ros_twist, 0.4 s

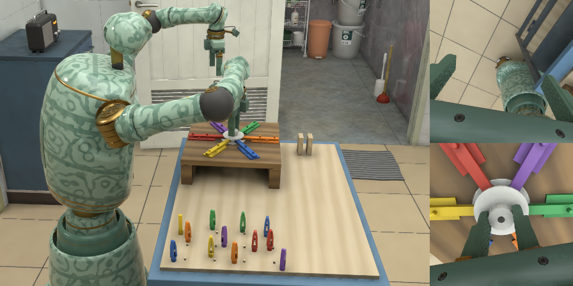R 496 -121 137, -1 0 -100, 58 81 0, 28. L 525 298 217, -1 0 -100, 0 -100 0, 110. Base. Camera 99 -1628 864, 19 87 -44, 98 -21 1

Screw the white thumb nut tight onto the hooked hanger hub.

right_twist: {linear: {x: 0.000, y: 0.000, z: 0.000}, angular: {x: -0.04, y: 0.02, z: -2.23}}
right_gripper: {position: 0.000}
left_twist: {linear: {x: 0.000, y: 0.000, z: 0.000}, angular: {x: 0.00, y: 0.00, z: 0.00}}
left_gripper: {position: 0.110}
cmd_vel: {linear: {x: 0.000, y: 0.000}, angular: {z: 0.000}}
